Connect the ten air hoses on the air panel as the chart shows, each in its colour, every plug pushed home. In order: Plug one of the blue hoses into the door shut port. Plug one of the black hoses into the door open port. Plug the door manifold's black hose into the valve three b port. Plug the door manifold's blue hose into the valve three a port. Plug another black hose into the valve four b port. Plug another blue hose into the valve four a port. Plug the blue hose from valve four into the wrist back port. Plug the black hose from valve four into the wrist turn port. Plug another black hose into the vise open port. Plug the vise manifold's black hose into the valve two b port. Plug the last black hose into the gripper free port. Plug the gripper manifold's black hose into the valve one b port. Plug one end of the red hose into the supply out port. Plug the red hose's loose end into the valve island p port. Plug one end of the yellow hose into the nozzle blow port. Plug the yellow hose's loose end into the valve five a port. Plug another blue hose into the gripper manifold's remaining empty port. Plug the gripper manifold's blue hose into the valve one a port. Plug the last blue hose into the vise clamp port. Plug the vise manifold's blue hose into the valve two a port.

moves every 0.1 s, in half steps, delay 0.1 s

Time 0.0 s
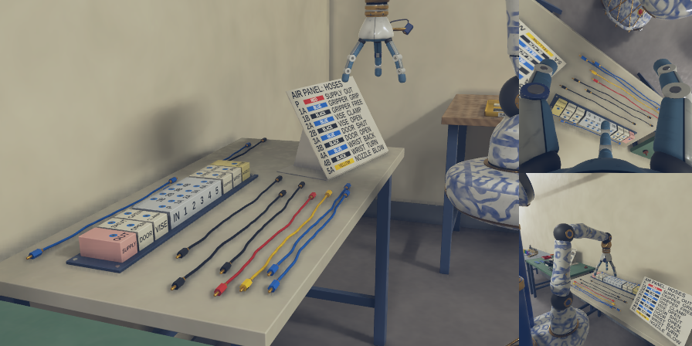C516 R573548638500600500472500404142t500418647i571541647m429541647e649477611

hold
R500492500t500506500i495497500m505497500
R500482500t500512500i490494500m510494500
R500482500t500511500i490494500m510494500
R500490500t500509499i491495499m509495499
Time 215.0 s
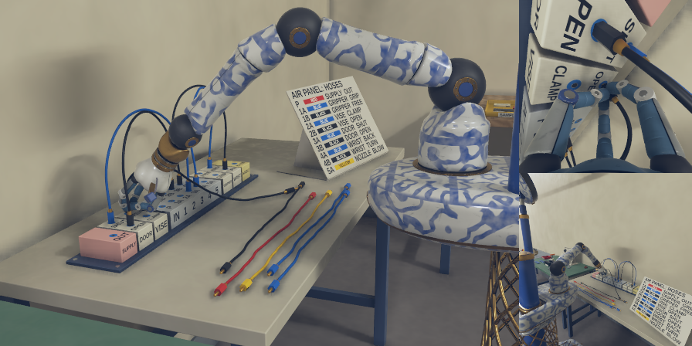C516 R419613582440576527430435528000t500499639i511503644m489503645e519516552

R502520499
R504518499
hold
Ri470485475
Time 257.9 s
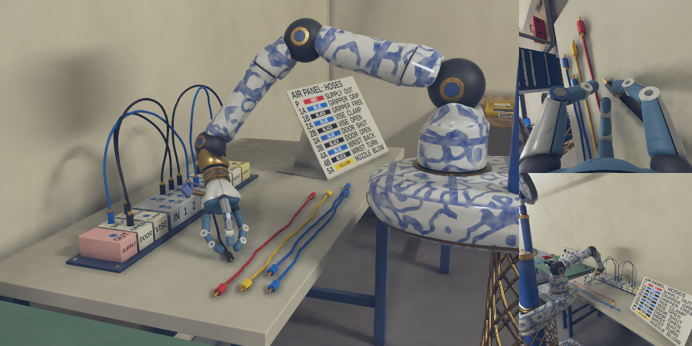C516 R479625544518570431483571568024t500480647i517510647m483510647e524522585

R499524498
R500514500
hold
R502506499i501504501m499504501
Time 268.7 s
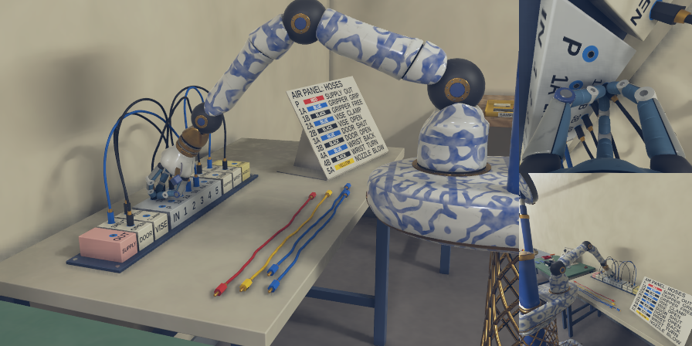C516 R431613608443579523427439531010t500488644i512505645m487506645e524510571

R541476484i502502501m497502501
R555478477m500500501
R568482470499500498500m501499500
R574486465500500494500
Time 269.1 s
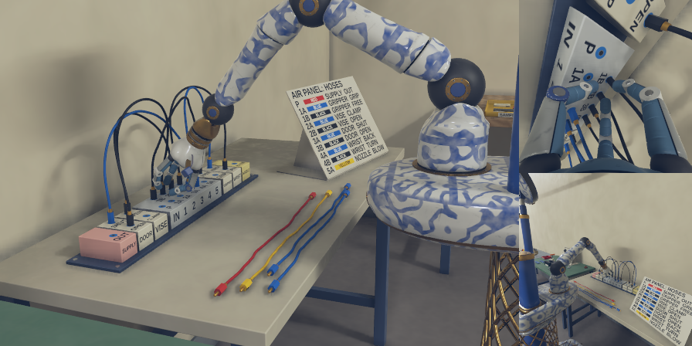C516 R439608604443579523427439531025t500480646i517510647m482511647e528500569

R570488458498498488500
R558488450494496483500
R542490443491496478500
R532492438487498473500
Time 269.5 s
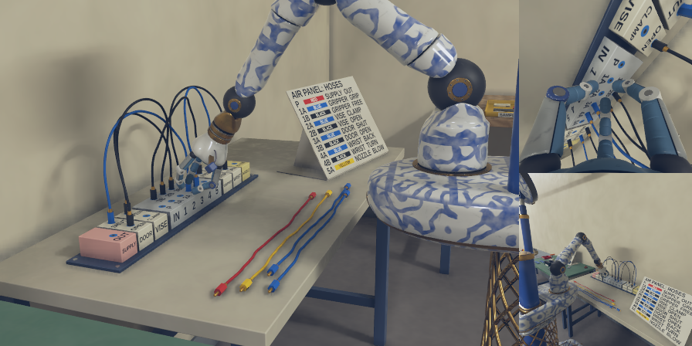C516 R454605595448583520423445531024t500480646i517510647m483510647e535490564

R525492437482502470500
R518492442478508472500
R515494449475514475500
R514496454474518478500
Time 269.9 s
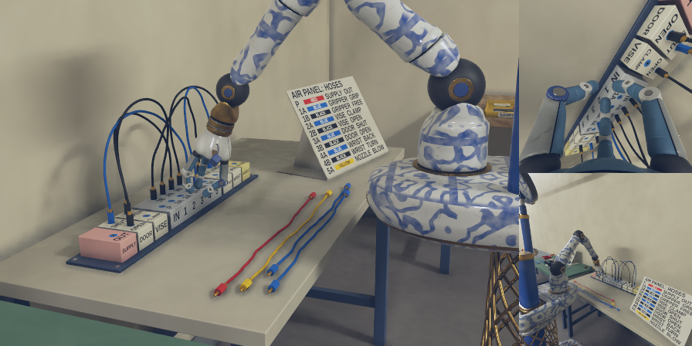C516 R461603581466593510414465538024t500480646i517510647m483510647e537487560

R515498460473522480500
R512500463472524483500
R510500466470522484500
R511500468470520484500
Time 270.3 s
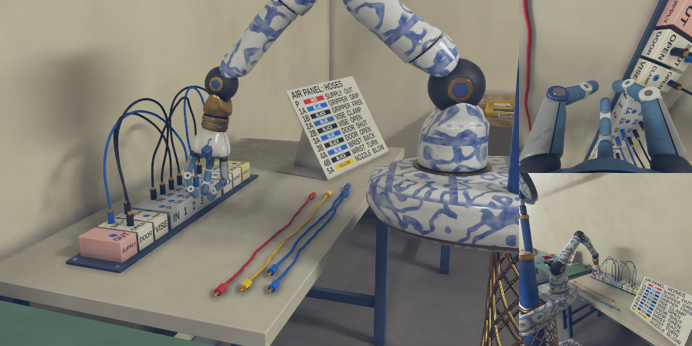C516 R464603571480598496418486556024t500480646i517510647m483510647e536488562

R513500467470520484500
R511500468470520484500
R511500468470520484500
R511500468471520486500
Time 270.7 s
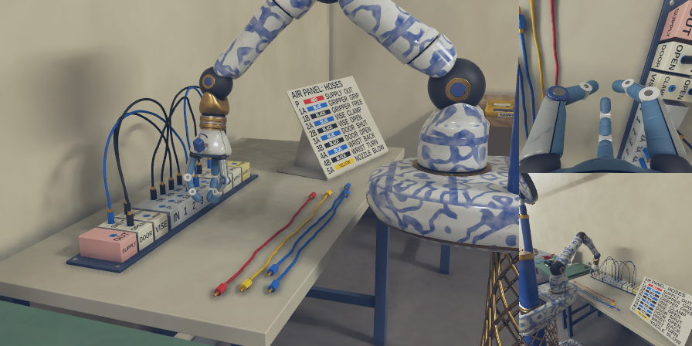C516 R467603565489597479426506567024t500480646i517510647m483510647e535491567

R513500467472522489500
R514500465475526490500
R516500464477528490500
R516500459477528492500
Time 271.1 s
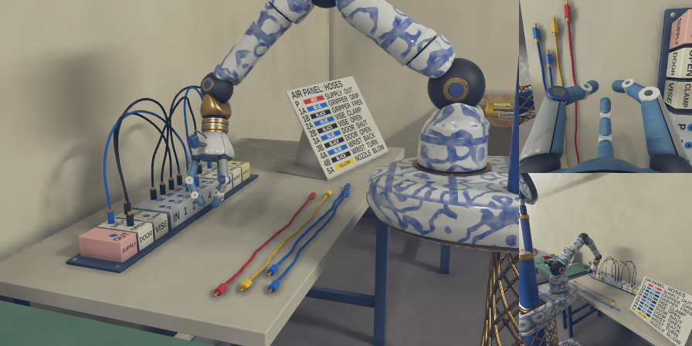C516 R470603556493591459442529576024t500480646i517510647m483510647e535492571

R516500459480528493500
R518500459480528493500
R518502459481528490500
R517502461481528490500
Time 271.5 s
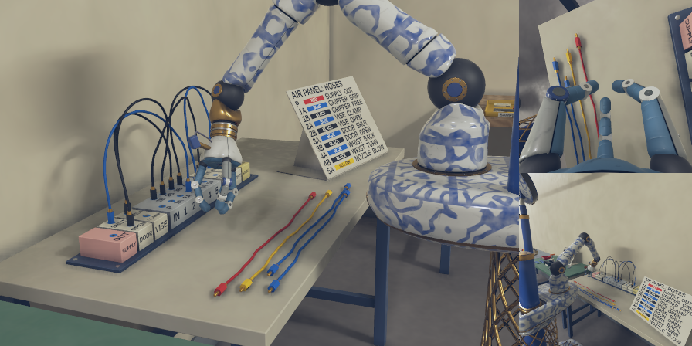C516 R473603546488584448461545581024t500480646i517510647m483510647e536491574

R516504459481528490500
R517506461482528488500
R516510459483528485500
R516514457483528485500
